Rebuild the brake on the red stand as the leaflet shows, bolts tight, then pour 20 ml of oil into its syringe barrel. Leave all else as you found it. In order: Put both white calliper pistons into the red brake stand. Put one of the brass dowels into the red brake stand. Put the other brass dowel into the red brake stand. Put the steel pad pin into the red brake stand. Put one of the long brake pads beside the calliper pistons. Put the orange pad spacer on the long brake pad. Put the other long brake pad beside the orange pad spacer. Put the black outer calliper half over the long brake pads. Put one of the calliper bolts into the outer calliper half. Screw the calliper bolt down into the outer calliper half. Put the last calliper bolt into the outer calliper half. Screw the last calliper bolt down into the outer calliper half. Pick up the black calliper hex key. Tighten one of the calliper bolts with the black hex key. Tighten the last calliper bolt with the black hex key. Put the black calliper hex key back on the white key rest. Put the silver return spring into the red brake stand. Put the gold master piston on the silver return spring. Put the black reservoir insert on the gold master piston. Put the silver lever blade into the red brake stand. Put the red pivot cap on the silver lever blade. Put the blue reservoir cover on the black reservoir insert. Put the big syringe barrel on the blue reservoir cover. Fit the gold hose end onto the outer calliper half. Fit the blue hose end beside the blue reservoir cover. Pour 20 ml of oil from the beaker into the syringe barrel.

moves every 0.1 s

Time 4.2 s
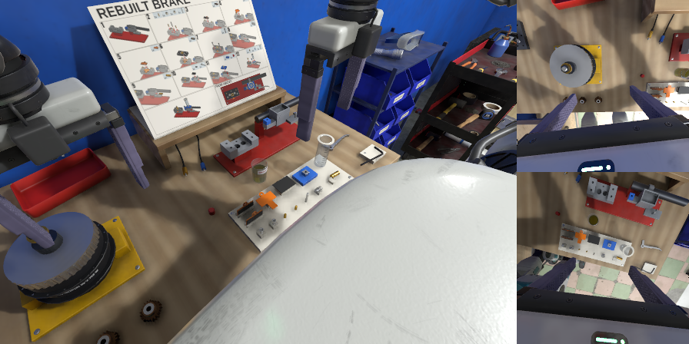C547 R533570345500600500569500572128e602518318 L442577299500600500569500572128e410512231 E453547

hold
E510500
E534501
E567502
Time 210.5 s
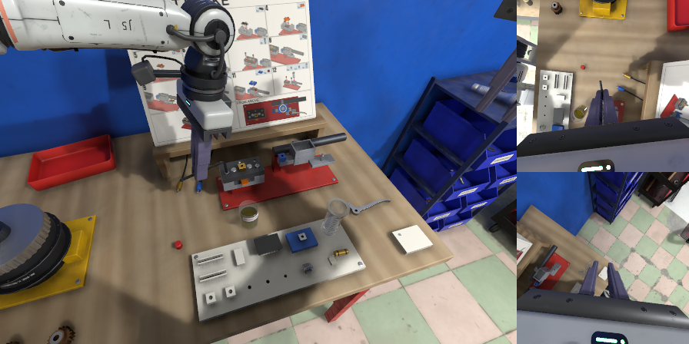C548 R588552323519596519570500428022e624513260 L471594329481597487449501586004e424513295 E500548

L497501509502507501500
L496501511502512501500
L496502514503518500500
L496502517503522500500e500497499
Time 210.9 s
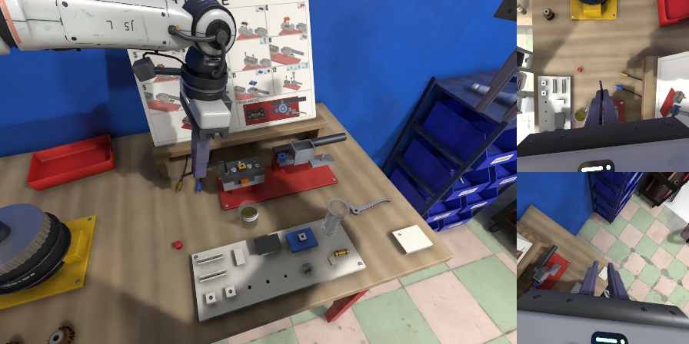C548 R588552323519596519570500428022e624513260 L470594331479597489460502592004e424514296 E500548

L497501519503525500500e500497499
L498501521504528500500e500498500
L500501522504529499500
L502501523503529499500
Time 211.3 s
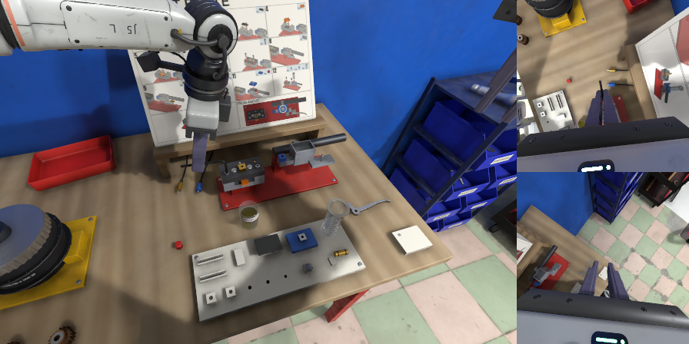C548 R588553323519596519570500428022e625513260 L469595336477597496489501599004e425514296 E500548

L505501523503529499500
L507501522504530498500
L509501521504530497500
L511501520503530497500
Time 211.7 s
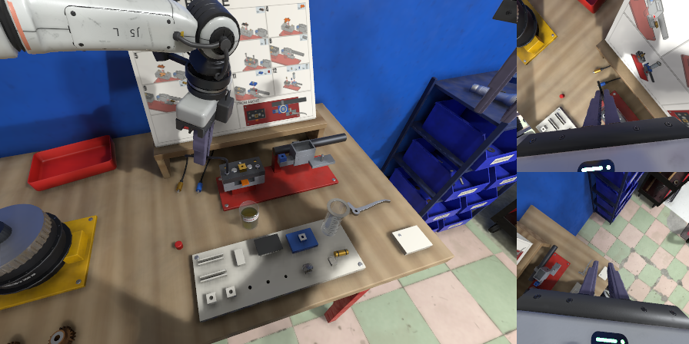C548 R588553323519596519570500428022e625513260 L470595342477597506531501595008e425515296 E500548

L512501518503527498500
L509502511502521499500
L505499504501513499500
L501499501501505499500
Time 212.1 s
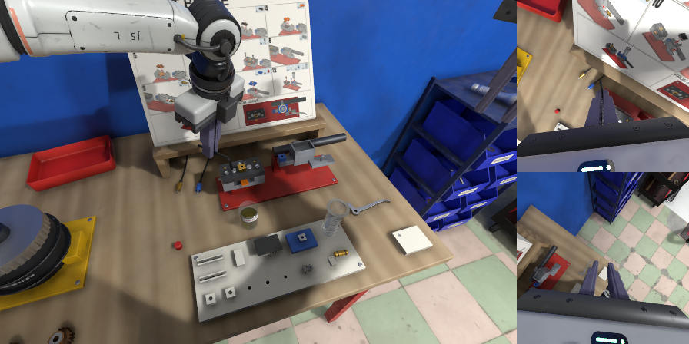C548 R588553323519597518570500428022e625513260 L474595347482597514558499581003e425515296 E500548

hold
hold
L500496500
L501492500500498500500
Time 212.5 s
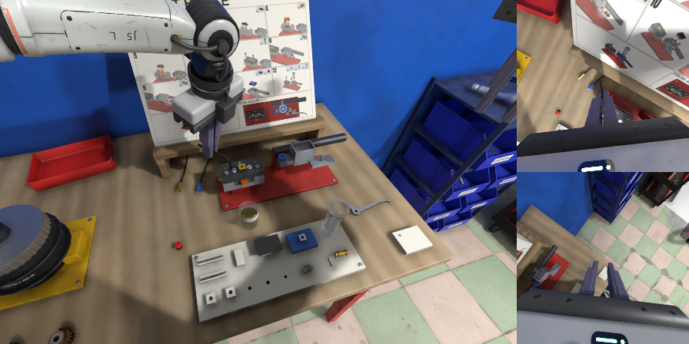C549 R588553323519597518570500428022e625513259 L474595347483597515559498581003e424515296 E500548

L502488495499491498500
L503486490498483497500
L503489487498473495500e502492498
L504493485498465495500
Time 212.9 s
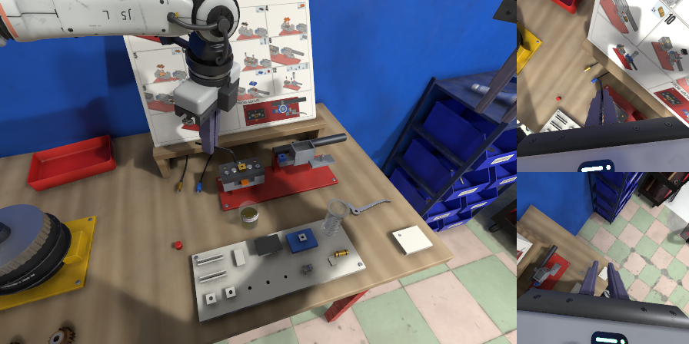C548 R588553323519597518570500428022e625513259 L475590344484598511543497590003e425512295 E500548

L505495484497462495500
L505496484496461496500
L505498484496461498500
L505499484496461499500
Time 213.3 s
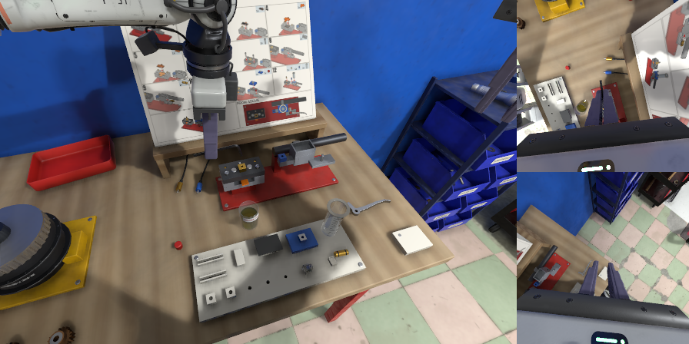C549 R588553323519597518570500428022e625513259 L477588337489599496479501598003e425511295 E500548

L505500484495461500500
L505500484495461501500e502497499
L505501483494461503500e503496499
L505501484494461504500
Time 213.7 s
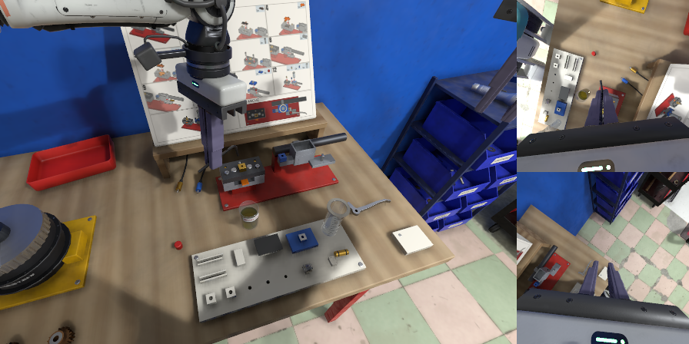C549 R588553323519597518570500428022e625513259 L479588329493598483428507569003e426510294 E500548

L505504484493462505500
L504506485493465506500
L504509487495473505500
L504510489497482504500
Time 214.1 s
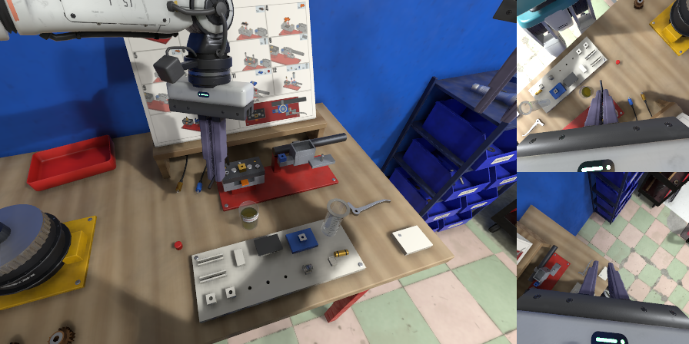C549 R588553323519597518570500428022e625513259 L481590323497596471403504524003e426511295 E500548

L502507494498491502500
hold
hold
L499500500
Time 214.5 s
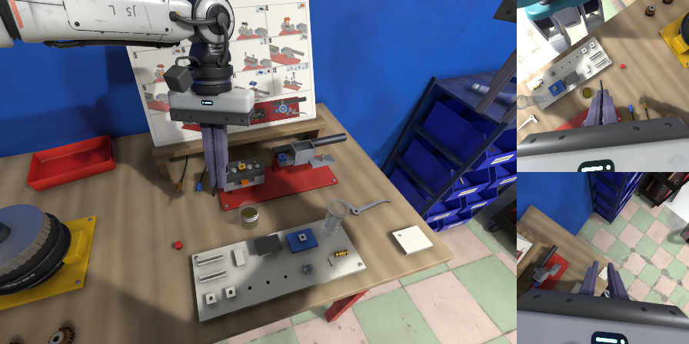C549 R588553323519597518570500428022e625513259 L482592321498595469401503516003e427512295 E500548

hold
L500502500
L500503501500500499500
L500505501
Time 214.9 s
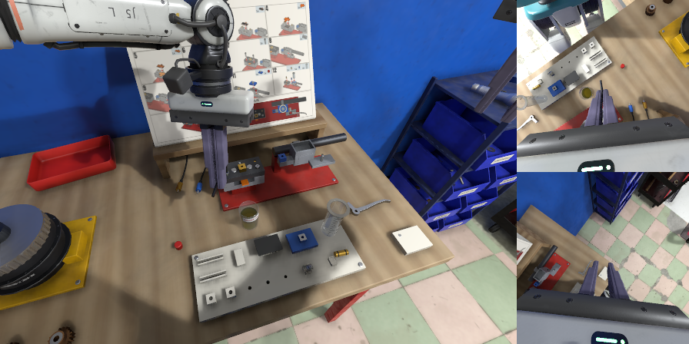C549 R588553323519597518570500428022e625513259 L482593321498595469401503516003e426513295 E500548

L500507500500499499500
hold
L500503500500500500500
hold
hold
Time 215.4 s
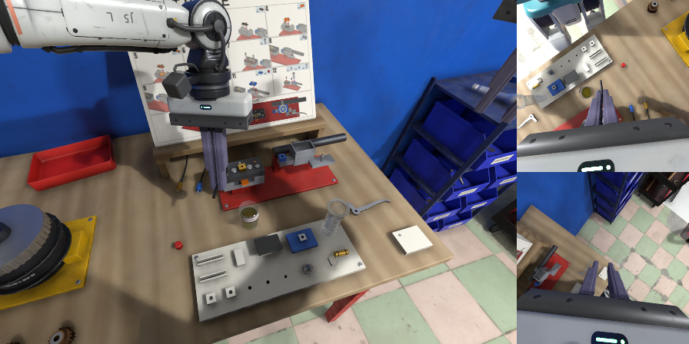C548 R588553323519597519570500428022e625513260 L482594322500595470401504515003e425513296 E500548

L498503500500505500500
L496503501500509500500
L495503501499510500500
L495503501499511500500
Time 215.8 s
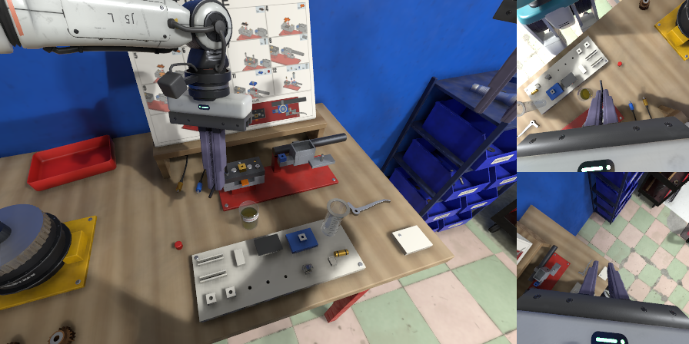C548 R588553323519597518570500428022e625513260 L480594322497596471403504525003e426513296 E500548

L495503501499511500500
L495503502499511501500
L495503502499511501500
L495503502499511500500
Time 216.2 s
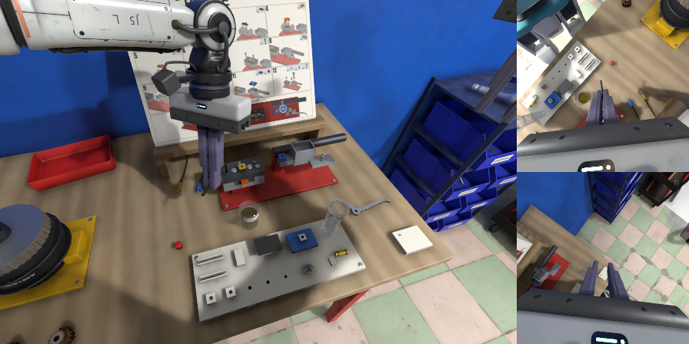C548 R588553323519597519570500428022e625513260 L478594323492596472409504540003e427514296 E500548

L495503502499511500500
L495503502499511500500
L496501503500510500500e504497500
L496501503500510500500
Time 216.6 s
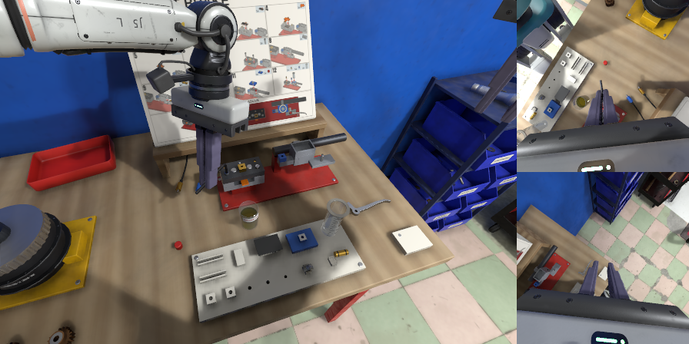C548 R588553323519597518570500428022e625513260 L476595324488595473416505554003e427514296 E500548

L496501503500511500500
L495501503500511500500
L495501504500513500500
L500500500500498500500
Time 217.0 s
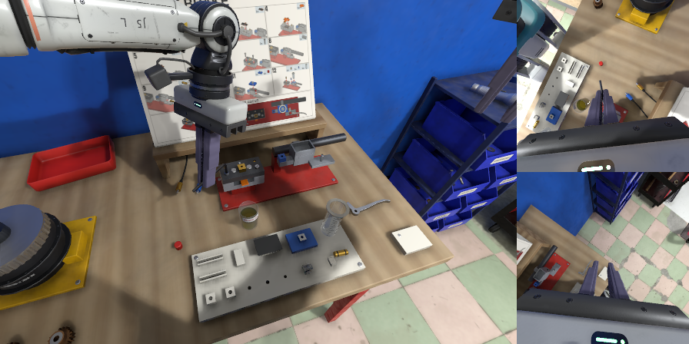C548 R588553323518597519570500428022e624513260 L475595324485595473422506562004e428514296 E500548

hold
hold
hold
hold
L500501500501497502500
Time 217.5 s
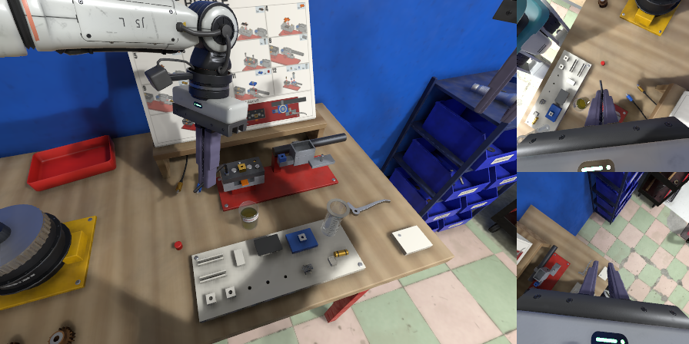C548 R588553323519597518570500428022e625513260 L475595324487595472419506558003e428514296 E500548

L501502499501493504500
L501502499501494504500
L500502499500497502500
L498502500499503500500
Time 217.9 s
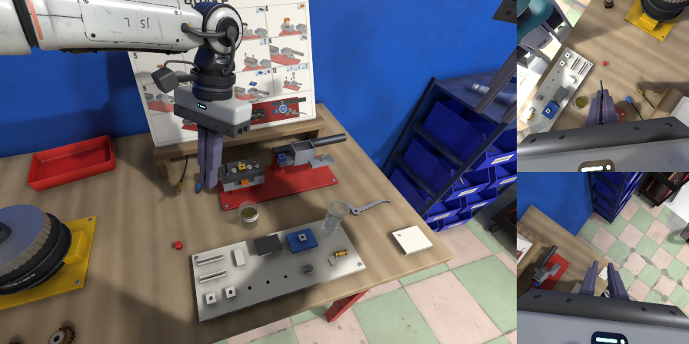C548 R588553323519597519570500428022e625513260 L476595324485595473415502553003e429514296 E500548

L496502501499509499500
L497502501498513498500
L498501501498516497500
L499501500498518497500
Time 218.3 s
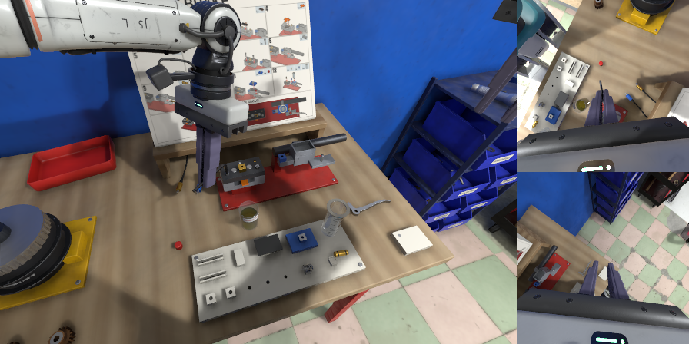C548 R588553323519597518570500428022e625513260 L475595324485595473421505562004e428515296 E500548

L499501500498518497500
L499501500498518496500
L499501500498517496500
L499501499498513498500
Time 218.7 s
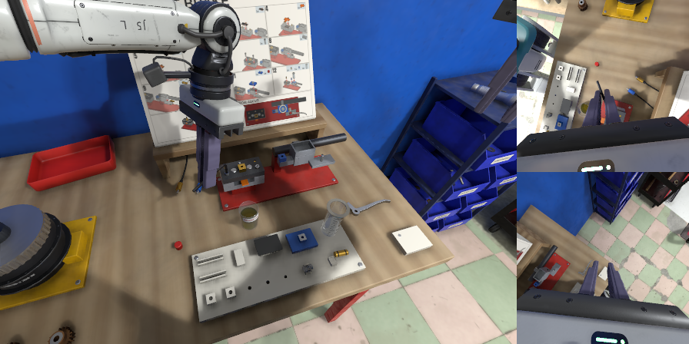C548 R588553323519597518570500428022e625513259 L475595324485595474437511577009e427516297 E500548

hold
hold
L499501500499511499500
L498501501499516498500
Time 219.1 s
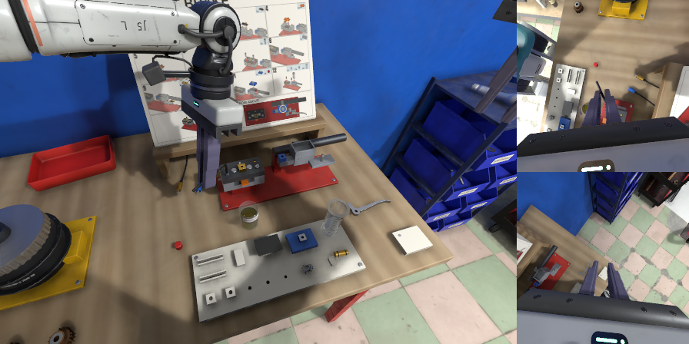C548 R588553323519597518570500428022e625513259 L475595324485595474442513580011e427516297 E500548

L497501501499519498500
L496501502498520498500
L495501503498522498500
L494501504499523499500
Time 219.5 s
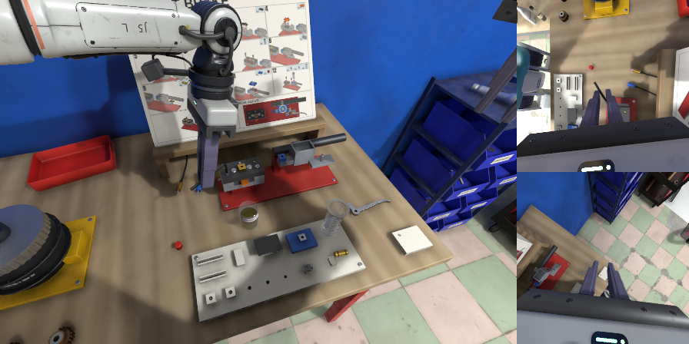C548 R588553323519597518570500428022e625513260 L474595325483595475457516589015e427517297 E500548

L493501505499524499500e503497500
L493501506499525499500
L493501507499526500500
L493501508500526500500
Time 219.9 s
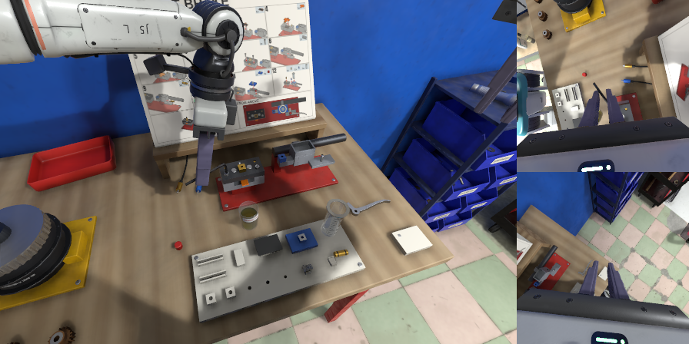C548 R588553323519597519570500428022e625513260 L472595327478595480486518597017e428516297 E500548

L493501508500526500500
L494501509499525500500
L495501508499523500500
L495501508500521501500
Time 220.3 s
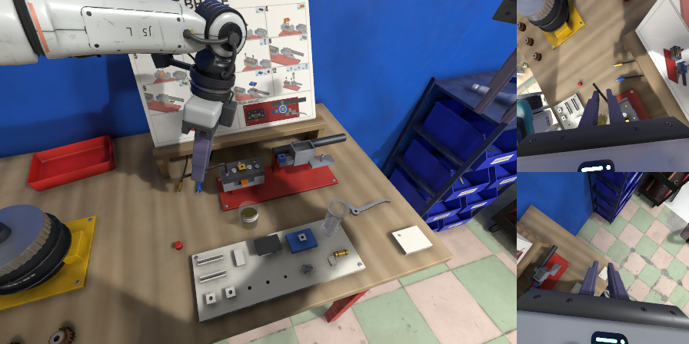C548 R588553323519597518570500428022e625513260 L470595330474595485511519598018e428517297 E500548

L496501506501518501500
L497501505500514500500
L498501503500511500500
L498501502
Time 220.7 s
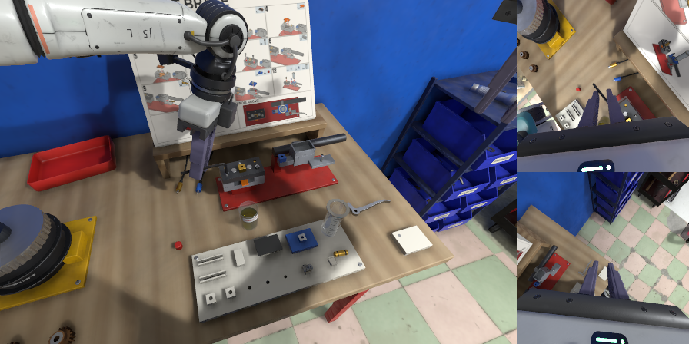C548 R588553323518597518570500428022e625513260 L470595332473595488522519596018e428517297 E500548

hold
hold
L498501503499511500500
L498501504499516500500
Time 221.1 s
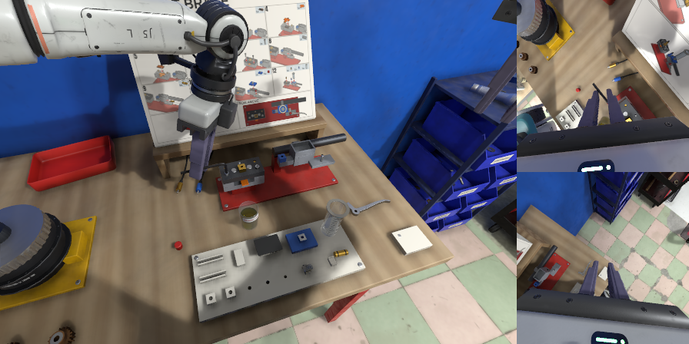C548 R588553323518597518570500428022e625513260 L470595332473595488524518595019e428517297 E500548

L498502505499520500500
L498502505498522500500
L498502506498522500500
L498502506499522500500
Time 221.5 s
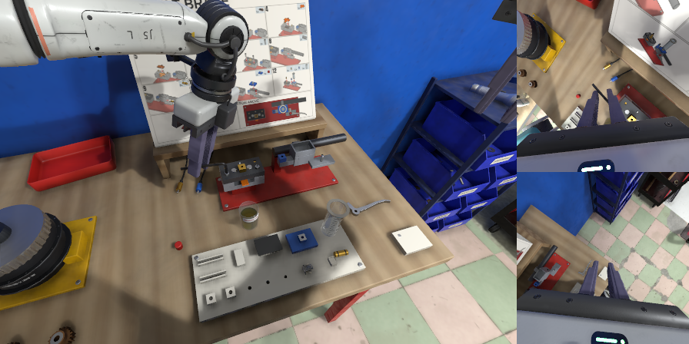C548 R588553323519597518570500428022e625513260 L469595334472596492542520588020e428517297 E500548

L498502505499521500500
L498501505499520500500
L498501506499518501500
L498501507500516501500
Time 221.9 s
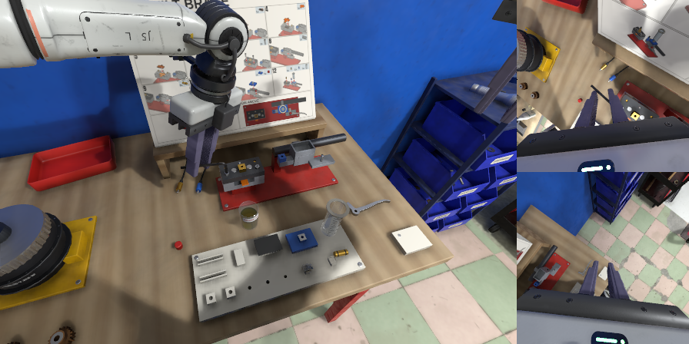C548 R588553323518597519570500428022e625513260 L469595334472596493553521582025e427517297 E500548

L498501507501514501500
hold
hold
L498501505503504501500
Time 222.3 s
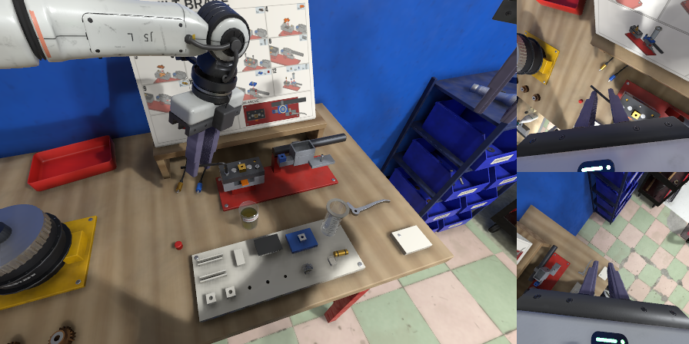C548 R588553323518597519570500428022e625513260 L469595335471596493556522580027e428518297 E500548

L498501504504496501500
L498501503505491501500
L499501502505489501500e501495499
L500501502505488501500
